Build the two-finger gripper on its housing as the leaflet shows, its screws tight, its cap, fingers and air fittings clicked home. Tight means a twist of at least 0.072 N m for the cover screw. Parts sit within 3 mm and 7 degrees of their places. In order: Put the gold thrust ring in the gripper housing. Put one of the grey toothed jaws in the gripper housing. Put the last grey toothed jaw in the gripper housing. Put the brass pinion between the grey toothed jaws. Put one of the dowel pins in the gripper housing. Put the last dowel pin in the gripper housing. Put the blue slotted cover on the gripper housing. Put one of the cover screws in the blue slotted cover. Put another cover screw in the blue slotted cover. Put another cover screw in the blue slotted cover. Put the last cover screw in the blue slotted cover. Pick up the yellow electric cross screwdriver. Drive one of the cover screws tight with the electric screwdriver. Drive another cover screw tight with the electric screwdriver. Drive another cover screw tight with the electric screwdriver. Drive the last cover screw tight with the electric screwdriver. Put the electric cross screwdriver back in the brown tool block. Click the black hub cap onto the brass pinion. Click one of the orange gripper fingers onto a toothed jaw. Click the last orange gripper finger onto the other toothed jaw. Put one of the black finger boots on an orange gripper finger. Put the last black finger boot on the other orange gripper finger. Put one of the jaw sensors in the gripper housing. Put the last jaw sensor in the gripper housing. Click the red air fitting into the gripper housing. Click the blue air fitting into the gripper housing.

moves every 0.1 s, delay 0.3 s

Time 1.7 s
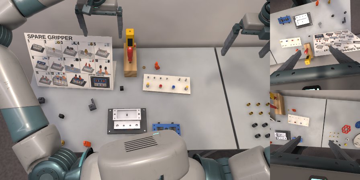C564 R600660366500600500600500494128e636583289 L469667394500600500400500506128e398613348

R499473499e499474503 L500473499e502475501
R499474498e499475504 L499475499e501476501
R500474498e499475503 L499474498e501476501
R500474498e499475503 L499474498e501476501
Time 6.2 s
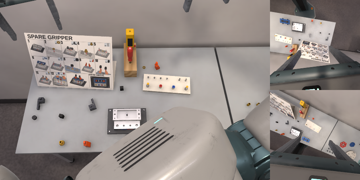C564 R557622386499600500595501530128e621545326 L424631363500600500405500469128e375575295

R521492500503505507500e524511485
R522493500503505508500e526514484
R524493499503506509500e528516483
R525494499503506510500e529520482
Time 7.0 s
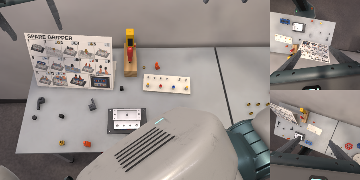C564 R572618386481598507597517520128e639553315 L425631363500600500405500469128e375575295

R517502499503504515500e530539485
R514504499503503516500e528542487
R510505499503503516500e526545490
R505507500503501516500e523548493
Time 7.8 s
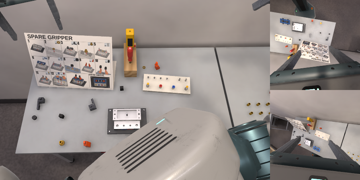C564 R584619387449585517586549513128e661581303 L425631363500600500405500469128e375575295

R477511505503495516500
R474518507503494514500
R471527510502493512500e492558527 Le501501502
R468539514502492508500e486562535
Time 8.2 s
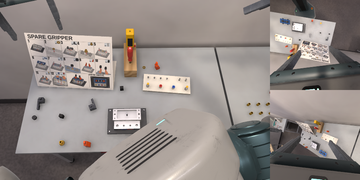C564 R582622388434573518575564516128e665600305 L425631363500600500405500469128e375576295

R462548517502490505500e479559542
R453554517502488502500e472555547
R447553515503486499500e467545549 L499500499
R441551511504485497500e463538549
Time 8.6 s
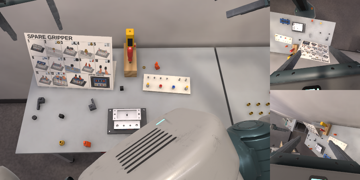C564 R573629392422561514562575523128e664618312 L425631363500600500405500469128e375576295

R439550508505485495500e460530549
R440552505506484492500e458524547
R447555504507484489500e458517544
R454558502507484487500e458512541
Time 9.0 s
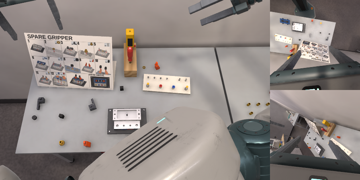C564 R558648398419559504556576534128e654635329 L425631363500600500405500469128e375576295

R461559501507484485500e460507537
R467558500508484484500e460504535
R471554499508484483500e460500533
R475549499509484483500e460497531
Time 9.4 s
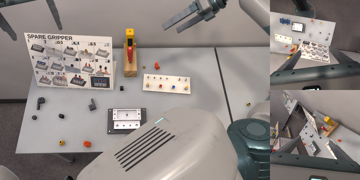C564 R537667401425566492555567550128e640642344 L425631363500600500405500469128e375576295

R479545499509484483500e460496529
R483541500510484483500e461493527
R487536501509484483500e462492525
R490531504509484484500e463490523
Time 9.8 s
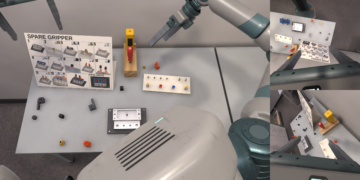C564 R525689401444581485554550568128e626642355 L425631363500600500405500469128e375575295

R494527506509485485500e466489520
R496523506509486486500e468488518
R499519507509487486500e471489515
R500516507508488487500e471490514
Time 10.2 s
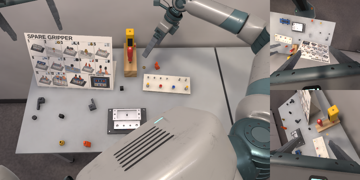C564 R520703402464592485547532582128e614640363 L425631363500600500405500469128e375576295

R502512508508490488500e474490512
R502510508507491489500e477490510
R503507508506492490500e479490509
R503505507505493492500e481491508
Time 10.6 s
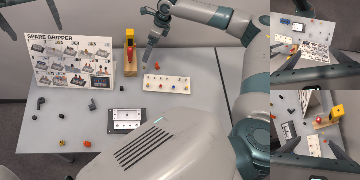C564 R519710404480597489538518591128e605636368 L425631363500600500405500469128e375575295

R503503506504494493500
R502502505504495495500
R502501503503497496500
R501500501
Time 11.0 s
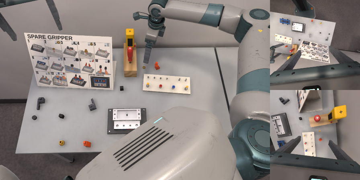C564 R519714408494600496528505596128e598632371 L424631363500600500405500469128e375576295

R501499500501499499500
hold
hold
R500499499
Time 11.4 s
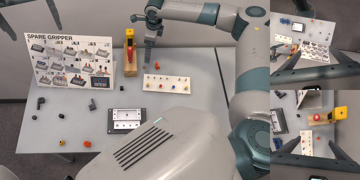C564 R520715409499600500524501597128e596631372 L424631363500600500405500469128e375576295

hold
hold
R500498498
hold
R500498498
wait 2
R498513501
R495529505
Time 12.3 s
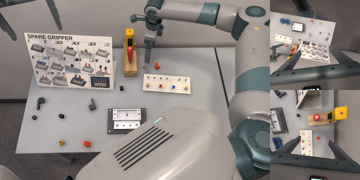C564 R520715410500600500523500597128e596631372 L425631363500600500405500469128e375576295

R493548508e478525502
R491558510500500500479e473530501
R491564511e470534500
R490565511501500500460e467537498
R493561508501500500460
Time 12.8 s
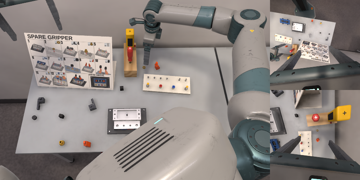C564 R519723411500600500523500597128e592635372 L425631363500600500405500469128e375576295

R496554504501500500460
R500545500501500501460
R501535499501500501488
R501521499
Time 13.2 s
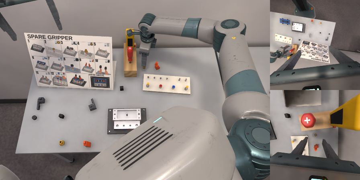C564 R516743415500600499524501597067e582647372 L424631363500600500405500469128e375576295

hold
hold
hold
R501504500
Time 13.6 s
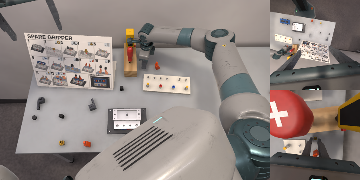C564 R515759416500600499523501597025e578655370 L424631363500600500405500469128e375575295

R500509500501500499500
R500512500
R500510499
R500506499
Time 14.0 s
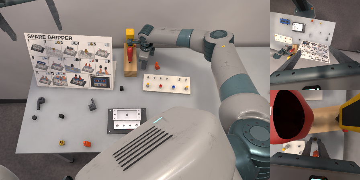C564 R515760416500600500524500597025e578655370 L424631363500600500405500469128e375576295

hold
hold
hold
R501499499500500500484
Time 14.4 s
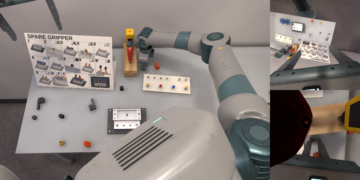C564 R515764416501600500524500597025e576658369 L424631363500600500405500469128e375576295

hold
R501499499
hold
hold
hold
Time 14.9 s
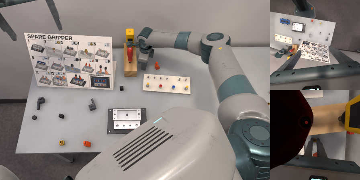C564 R515764416500600500524500597016e576658369 L424631363500600500405500469128e375576295

R500483499
R500467499e507481506
R500456499e510475508
R501458498e509476507
R501461498
R499463496499502500500
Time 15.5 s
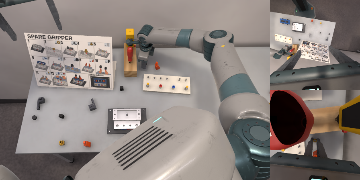C564 R515760416500600501524499597016e578655370 L424631363500600500405500469128e375576295

R495468483499507500500
R490476466499514500500
R486486452500518500500
R484493446500521500500e504501499
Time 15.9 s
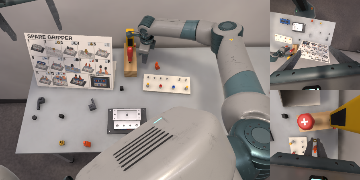C564 R515744415500600500525499597016e582647372 L424631363500600500405500469128e375576295

R483499443499521500500e499504499
R484501444499521500500
R483503443499521500500
R483504444499521500500
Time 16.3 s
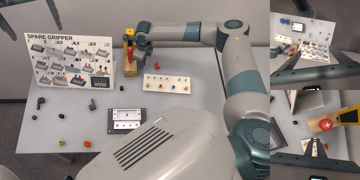C564 R511740402500600501542499591016e586645372 L425631363500600500405500469128e375576295

R483504444500522500500
R483505444500522500500
R483505444500522500500
R484506444499521500500
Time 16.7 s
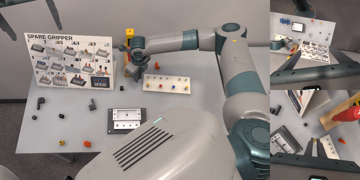C564 R505740383501600501563499577016e585648371 L424631363500600500405500469128e375576295

R484506444499521501500e482520495
R484507445499520501500e480522494
R485506449500519500500
R487506455500517500500
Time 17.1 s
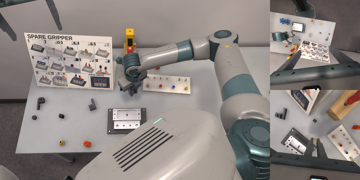C564 R499742364501600500581499558016e581655369 L424631363500600500405500469128e375576295

R489504463500514500500
R492504471499511500500
R495502481499507500500
hold
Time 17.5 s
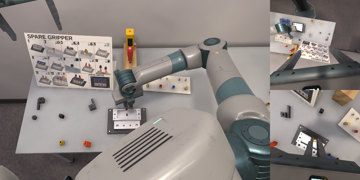C564 R494745347501600500593499538016e574663367 L424631363500600500405500469128e375576295

hold
hold
hold
hold
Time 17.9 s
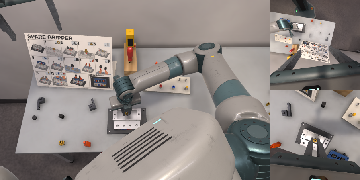C564 R491746339501600499596500528016e571667365 L424631363500600500405500469128e375576295

R501500499
R502500499
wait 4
R501499499
hold
R501500499
R501501499
R501503499
R501505499
